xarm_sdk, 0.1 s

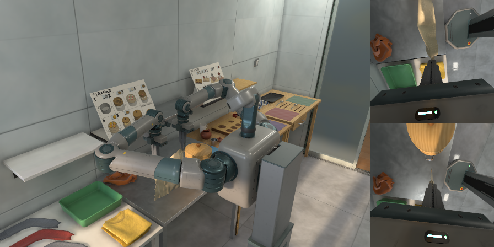R 504 -95 315, 0 0 -100, -100 0 0, 2. L 504 125 318, 0 0 -100, -100 0 0, 2. Base. Camera -455 1052 1126, 58 -71 -40, -77 -64 1
right.set_servo_cartesian([503.6, -94.7, 314.8, 179.9, 0.1, -90.1])
right.set_gripper_position(15)
left.set_servo_cartesian([504.5, 125.2, 317.7, -179.9, 0.0, -90.0])
left.set_gripper_position(15)
base.move(0.0, 0.0, 0.0)

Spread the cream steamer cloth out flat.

right.set_servo_cartesian([503.6, -94.6, 314.7, 179.9, 0.1, -90.1])
right.set_gripper_position(26)
left.set_servo_cartesian([504.4, 125.1, 317.7, -179.9, 0.0, -90.0])
left.set_gripper_position(32)
base.move(0.0, 0.2, 0.0)
